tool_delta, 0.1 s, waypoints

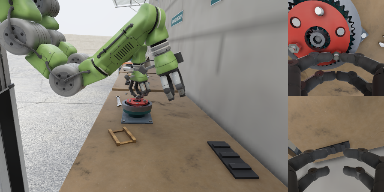R 120 148 562, 42 91 0, 18 -8 98, 25, tips 18 -21 131, 18 21 130, -18 20 131, -18 -20 131. L -11 257 926, 7 99 7, -69 0 73, 12, tips 19 14 130, 18 -14 131, -18 -7 128, -18 7 128. Base. Camera 346, 1 26 97, 100 -5 0

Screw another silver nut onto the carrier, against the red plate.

R500500500500500500501t500500500i500501500m500500500r500501499 L505488500509500581488t500494497i500510495m500505498r500495498 B500500500
